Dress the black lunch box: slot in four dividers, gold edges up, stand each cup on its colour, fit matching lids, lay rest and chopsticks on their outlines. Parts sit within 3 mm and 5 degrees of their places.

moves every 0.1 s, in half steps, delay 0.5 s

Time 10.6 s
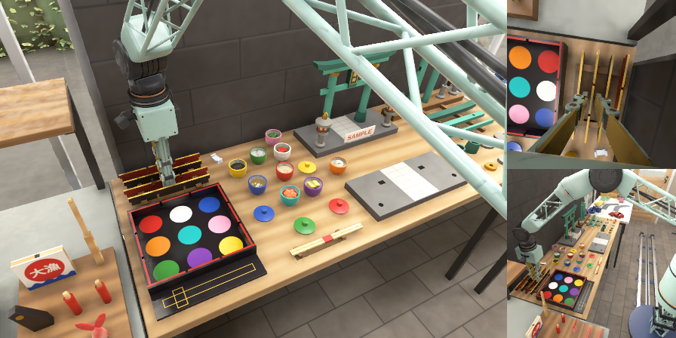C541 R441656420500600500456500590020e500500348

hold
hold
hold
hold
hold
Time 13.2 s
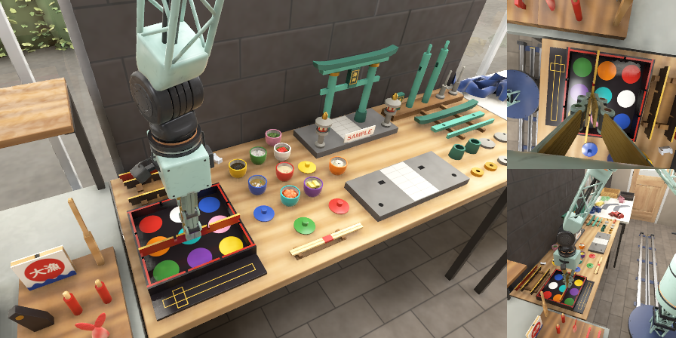C541 R465648368500600500457500590004e507462324

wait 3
R500502500
R500506500
R500510500
R500510500
R500510500
R500510500
R500510500
R500510500
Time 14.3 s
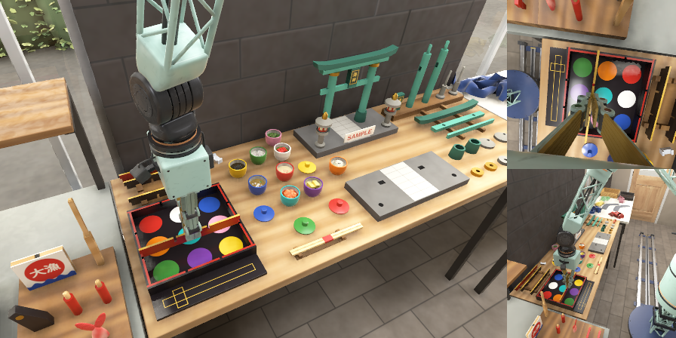C541 R465649368500600500457500590004e506463324

R500508500
R500506500500498500500
R500504500500496500500
hold
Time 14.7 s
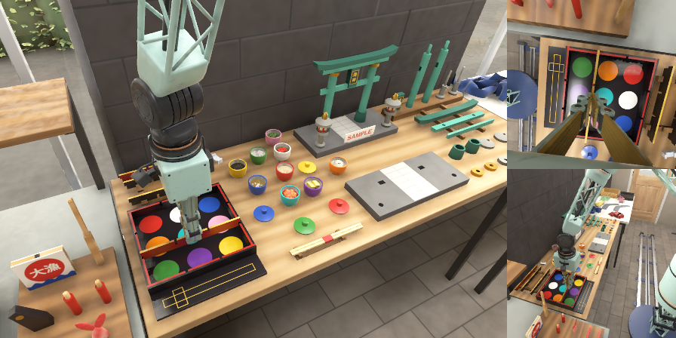C541 R465651368500600500457500590004e505464325

R500502500500500500500
R500500500500502500500
R500500500500504500500
R500500500500504500500
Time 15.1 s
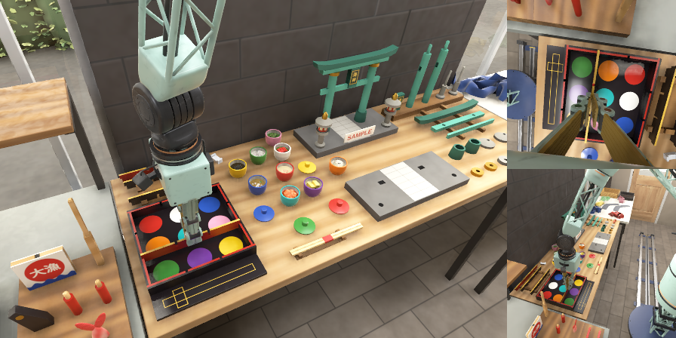C541 R465653368500600500456500590004e505466326

R500502500500500500500
R500506500
R500508500
R500510500
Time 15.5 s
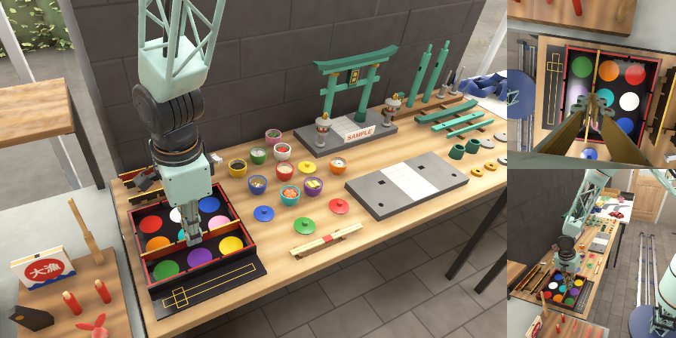C541 R465654368500600500457500590004e505466326

R500510500
R500508500
R500504500
hold
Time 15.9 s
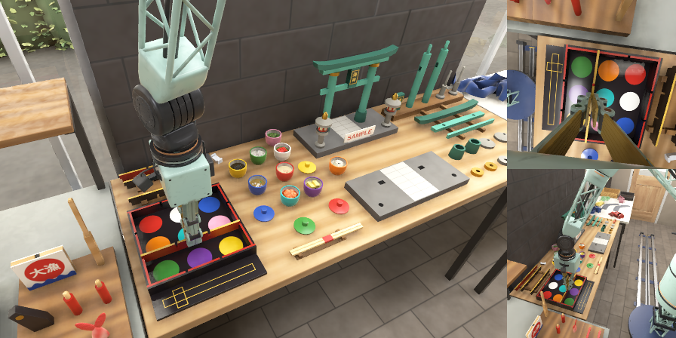C541 R465654368500600500457500590004e504466326

hold
R500500500
hold
hold
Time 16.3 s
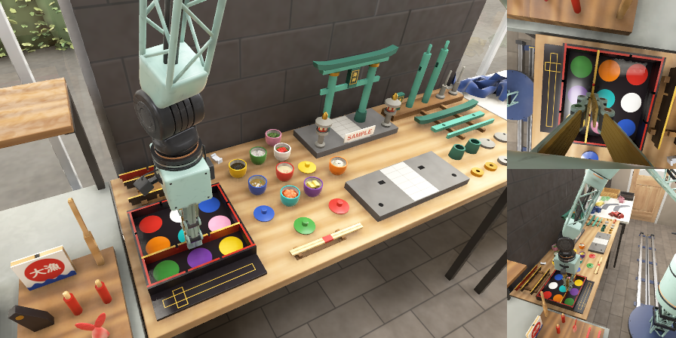C541 R465656368500600500457500590004e504468327

hold
R500500500500500500514
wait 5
R500480502
R499462508500500500495
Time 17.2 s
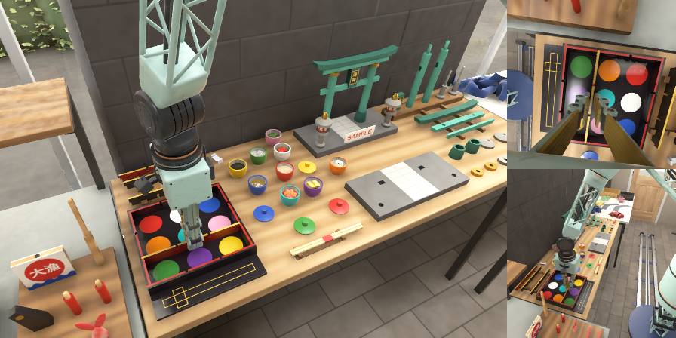C541 R465656368500600500457500590019e504468327

R484458538502500500500
R466472570504500502500
R456486592504500502500
R455494598506500503500
R453502602509500505500
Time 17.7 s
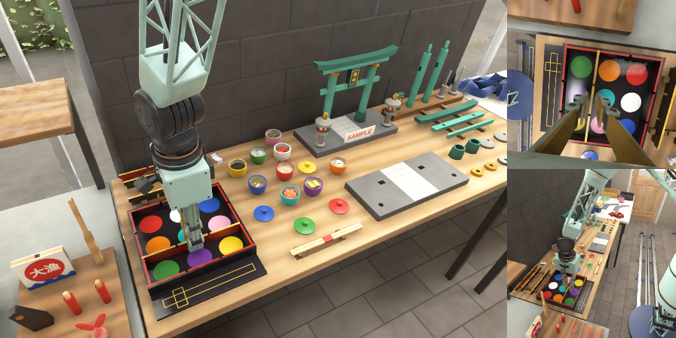C541 R465655368500600500457500590020e504467327

R453502600509500505500
R451500600511500505500
R451502602511500507500
R451500602513500507500
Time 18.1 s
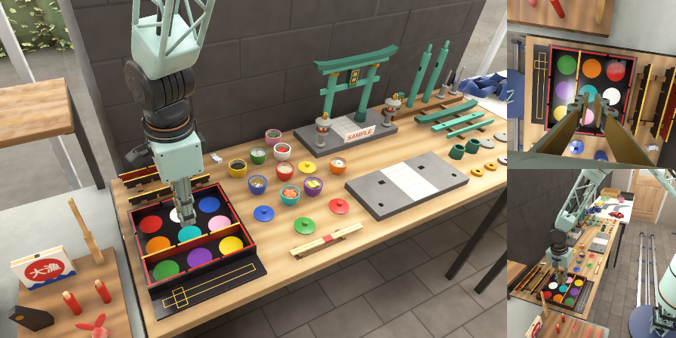C541 R460647381500600502457498590015e506467328

R455500602513500507500
R456502592511500507500
R463500581511500507500
R471502560
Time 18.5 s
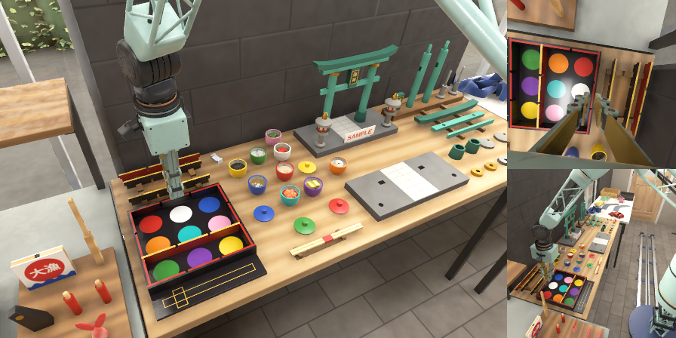C541 R449647402498600506457494590015e504477336

R481502540
R490502521
hold
hold
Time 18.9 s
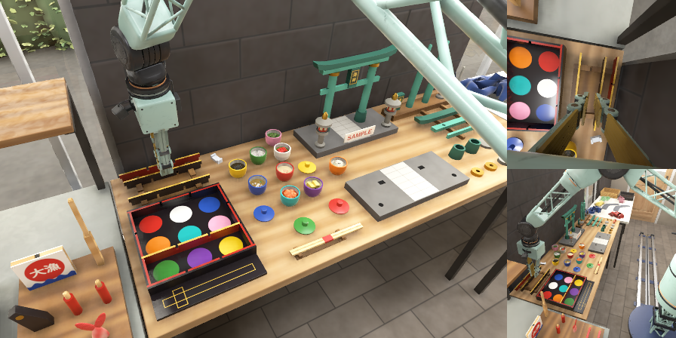C541 R439647423495599510457489590015e502489343

hold
hold
hold
hold
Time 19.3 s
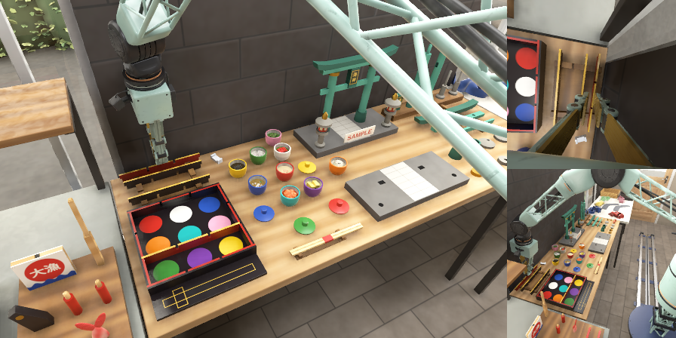C541 R435647433494599513457486589015e501496346

R498514502
R496528504
R495534507
R496528504
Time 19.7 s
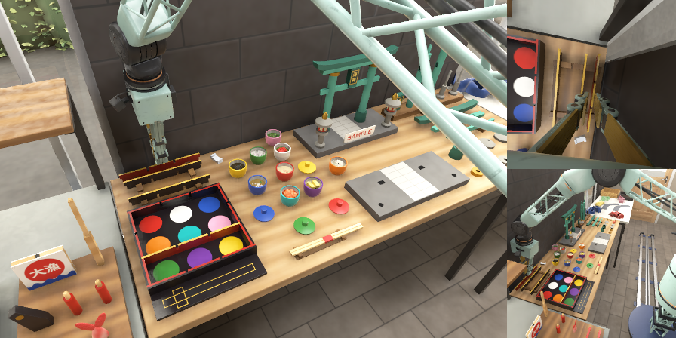C541 R435647433493599514457484589015e501495346

R498522502
R498520502
R500514502
hold
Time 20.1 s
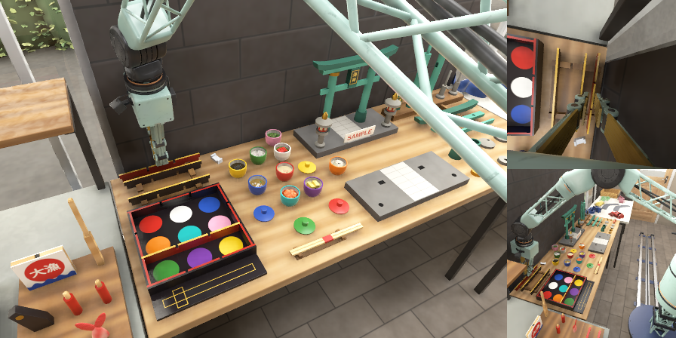C541 R435650433493599514457484589015e501497347

hold
hold
hold
R500500500500500500485
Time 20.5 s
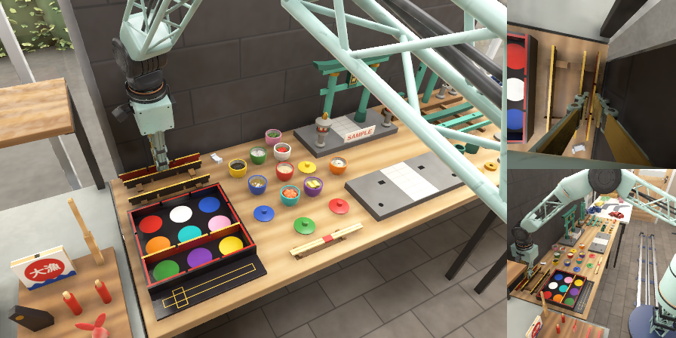C541 R434655434493599514457485589015e499502348

hold
hold
hold
hold
hold
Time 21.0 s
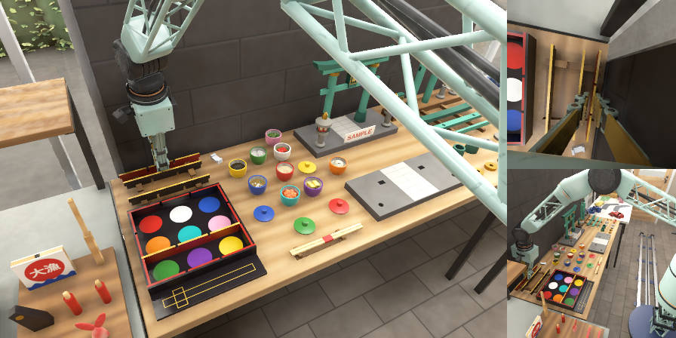C541 R434656434493599514457484589015e499502348

hold
hold
R502480496
R505458489
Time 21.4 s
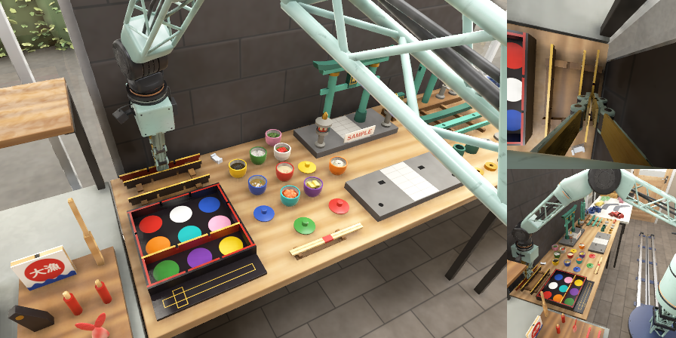C541 R434656434493599514457484589004e499502348

R515444470498500498500
R524450449496500496500
R535470423491500495500
R544488408489500493500
R547500404487500493500
R547500402485500492500
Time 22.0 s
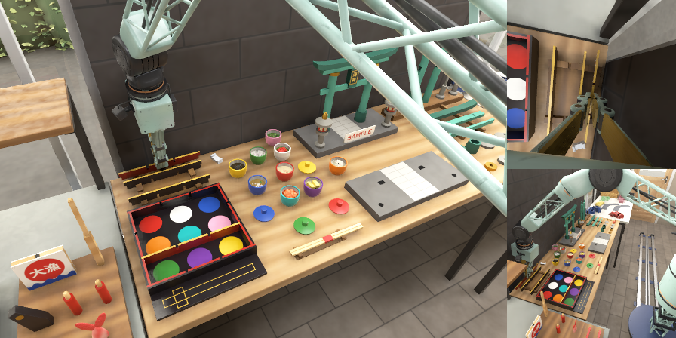C541 R435652433493599515457484589004e500498347

R545500402485500492500
R545502404485500492500
R542502413487500493500
R536504425489500495500
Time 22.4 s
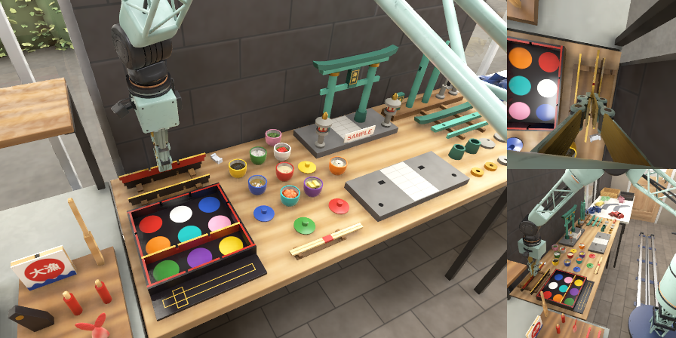C541 R442645418494599512457486589004e504483340

R524512449491500495500
R515516470
R507514487
hold
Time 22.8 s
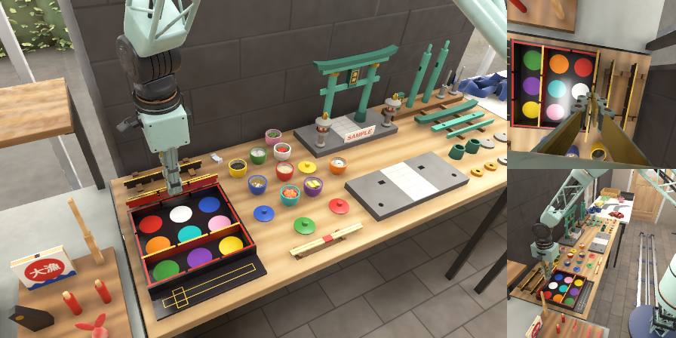C541 R452645397497600505457494590004e506472333

hold
hold
hold
hold
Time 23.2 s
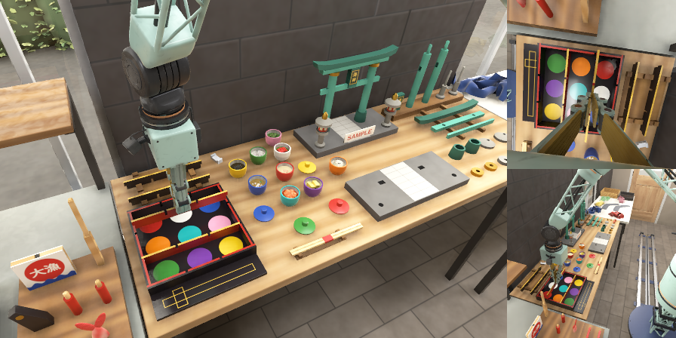C541 R458647385500600501457499590004e506469330

hold
hold
hold
R500502500
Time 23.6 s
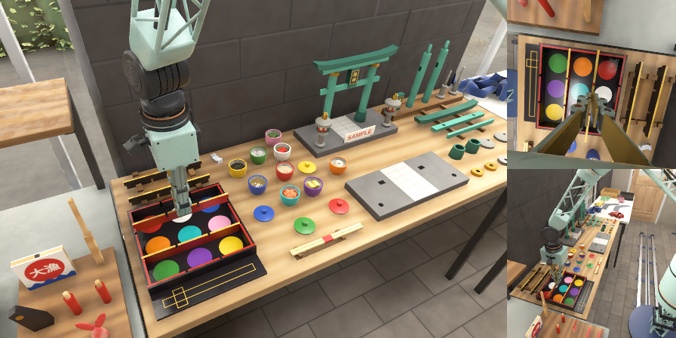C541 R458648385500600500457500590004e506470331

R500504500
R500508500
R500510500
R500512500
R500510500
R500510500
R500510500
R498510500
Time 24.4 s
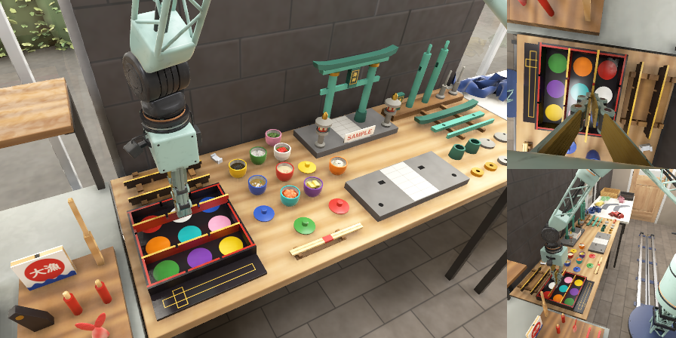C541 R458649385500600500457500590004e505470331

R498508500500498500500
R500506500
R500504500500496500500
R500502500500498502500
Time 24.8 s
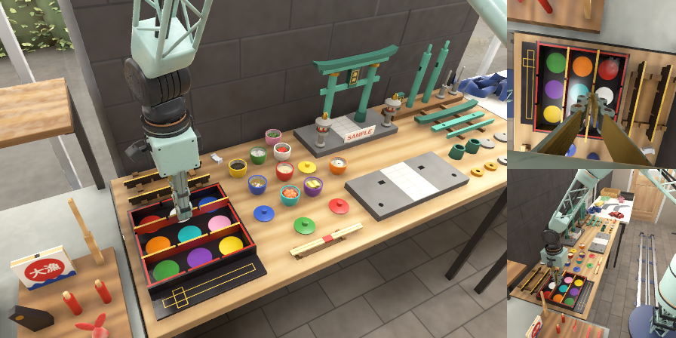C541 R458651385500600500457500590004e505472332

R500502500500502502500
R502502500498504502500
R502502500498506502500
R500504500
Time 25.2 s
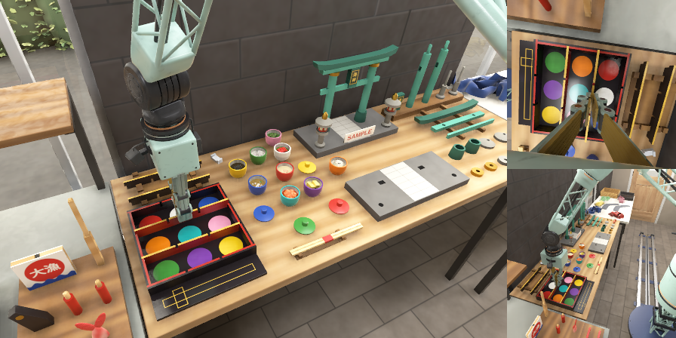C541 R458653385501600500456500590004e504473332

R500504500500500500500
R500504500500498500500
R500508500
R500510500500500500500
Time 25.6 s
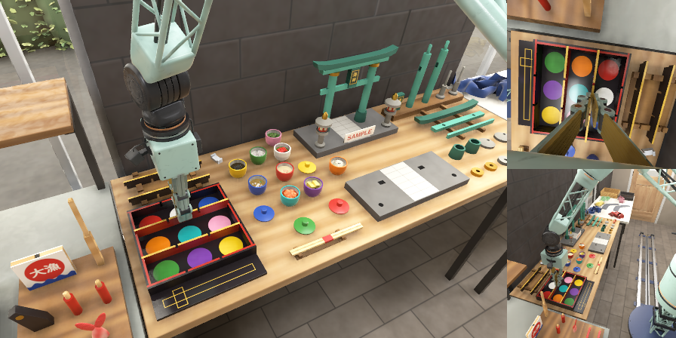C541 R458653385501600501457500590004e504473332

R500510500
R500508500
hold
R500504500
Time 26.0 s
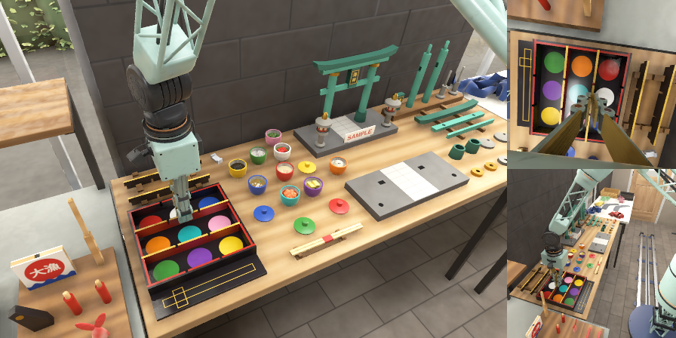C541 R458654385500600500457500590004e504473333

hold
hold
R500500500
hold
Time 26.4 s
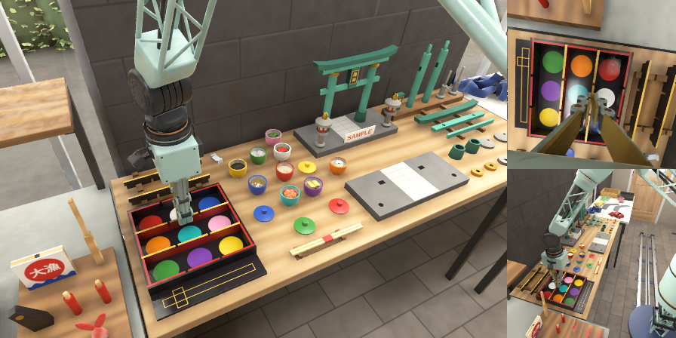C541 R458656385500600500457500590004e504475334

hold
hold
R500500500500500500514
hold
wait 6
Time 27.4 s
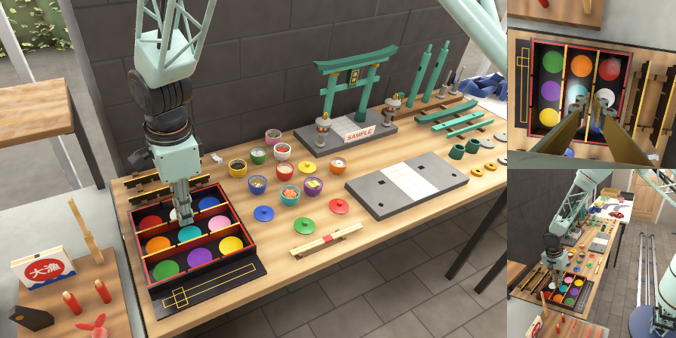C541 R458656385500600500457500590018e504475334

R500484500
R497466506
R485460530
R471470560
R463484579
R459494583
R461502579
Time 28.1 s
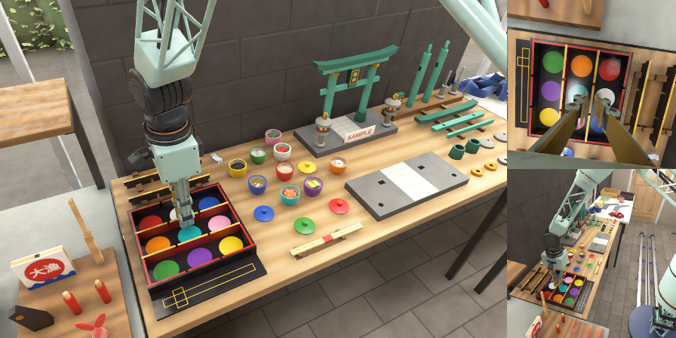C541 R458655385500600500457500590020e504474333

R468502568
R478500551
R486502534
R492502517
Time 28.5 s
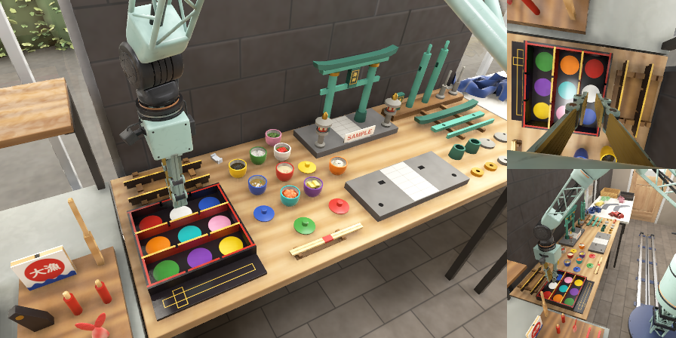C541 R453647396500600500457500590020e505476335

hold
hold
hold
hold
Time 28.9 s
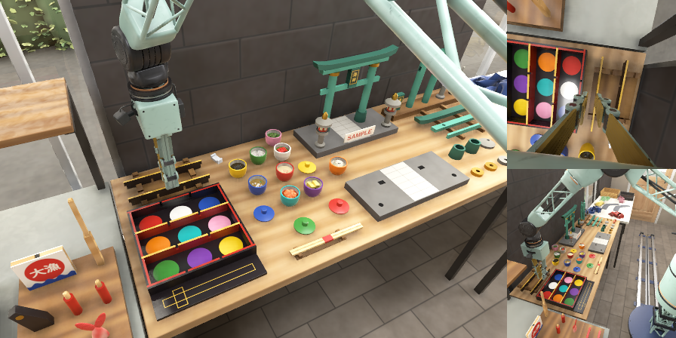C541 R446647410501600498457502590020e503487342

hold
hold
R500514500
R498528500
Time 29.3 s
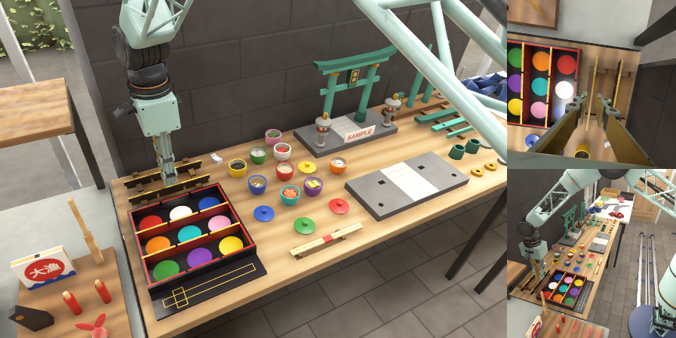C541 R445647412500600500457500590020e502488342

R498534500
R498526500
R500522500
R500522500
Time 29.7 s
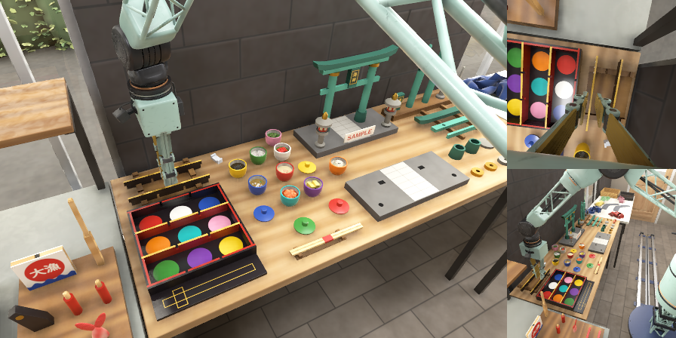C541 R445648412500600500457500590020e503487342

R500514498
hold
hold
hold
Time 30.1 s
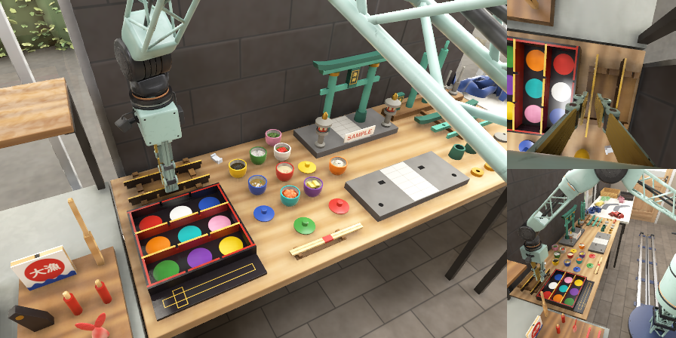C541 R444655412500600500457500590020e501492344

hold
R500500502500500500480
hold
hold
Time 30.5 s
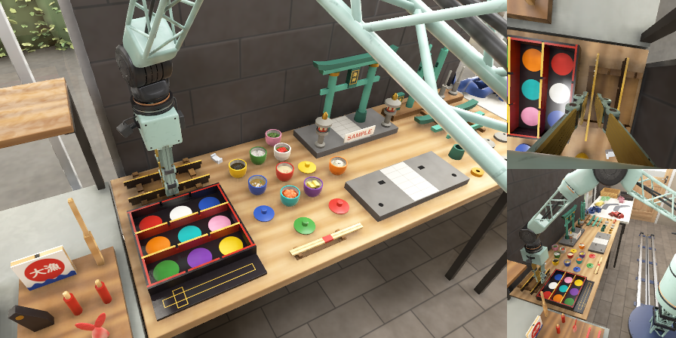C541 R444656412500600500457500590020e500493344

hold
hold
hold
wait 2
R500478498
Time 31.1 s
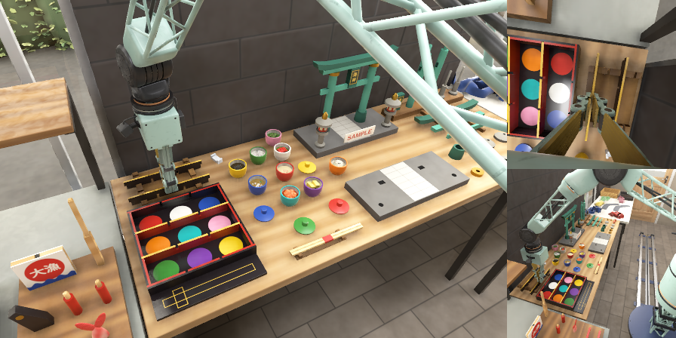C541 R444656412500600500457500590004e501493344

R502456498
R503446488500510500500
R504458479500520498500
R507476471498528498500
R507488469498534498500
R507498469498538498500
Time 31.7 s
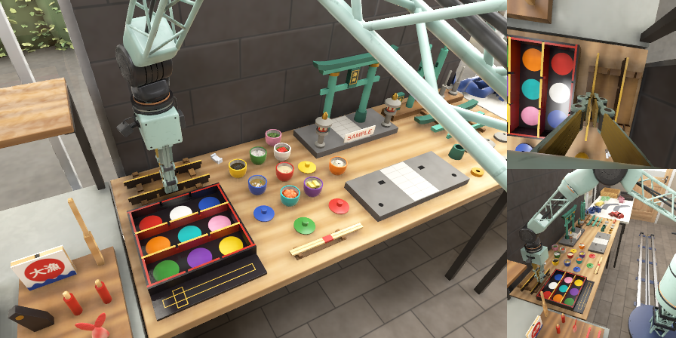C541 R444655412500600500457500590004e501492344

R507500469498538498500
R507500471498536500500
R507498471500536500500
R507498469500538500500
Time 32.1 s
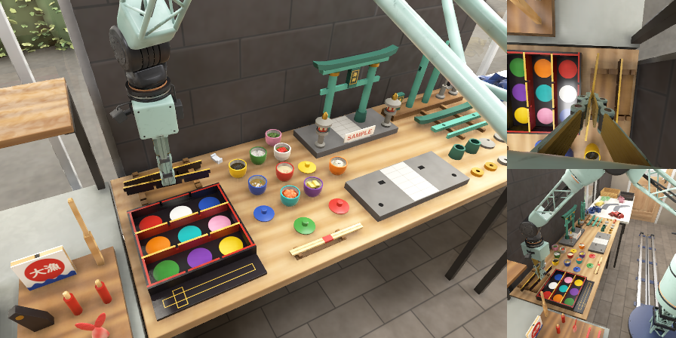C541 R445646408500600501469499595004e503483340

R506500467498538498500
R507500469498538498500
R507500469498538500500
R507500471500538500500
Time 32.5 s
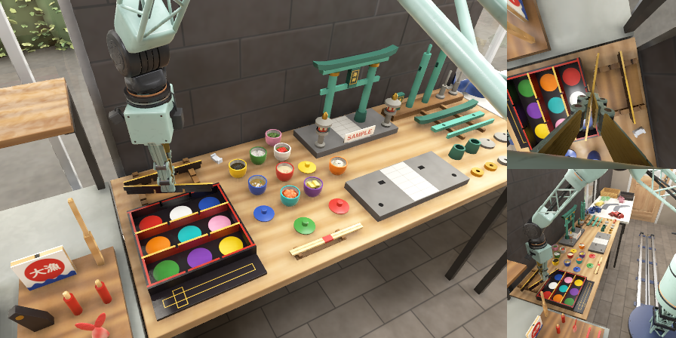C541 R447646401500600500498500600004e503480337

R508500469498536500500
R507500469498536500500
R507500469498538498500
R507498469498538498500
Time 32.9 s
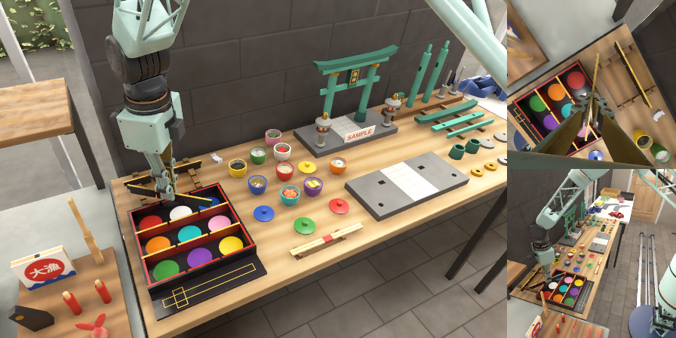C541 R448646395500600500527499596004e503476333

R507498471500536500500
R507500469500536500500
R506502467498538500500
R506502467498538498500
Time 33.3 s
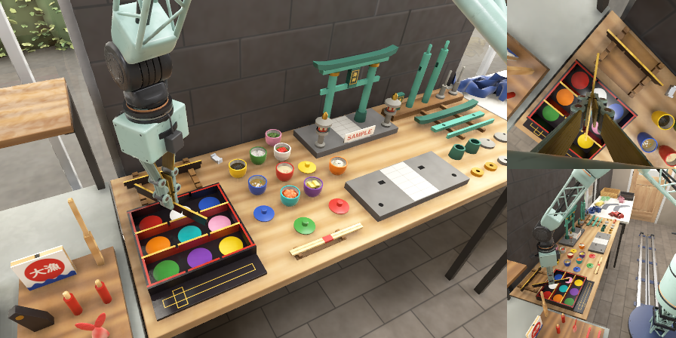C541 R450646387500600501556500583004e503471330

R508502467498534498500
R507508469498524500500
R505514475498512500500
R504512483
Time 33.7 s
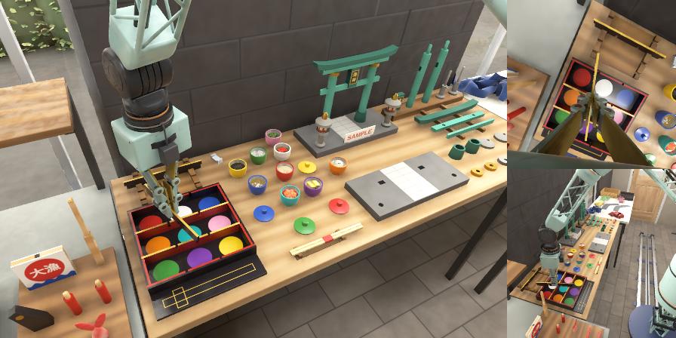C541 R451645381500600501575500566004e502469327

hold
R500498500500502500500
hold
hold
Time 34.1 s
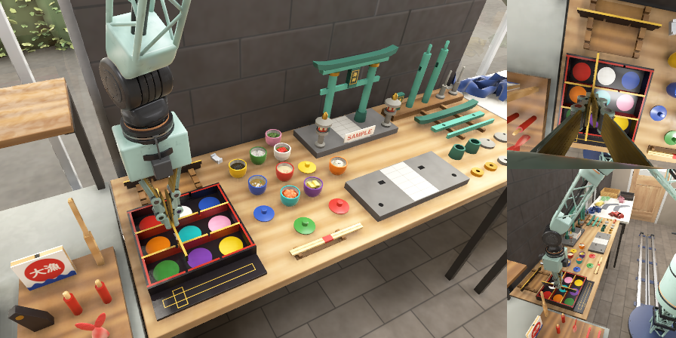C541 R453647374500600500589500545004e502467324

hold
hold
hold
hold
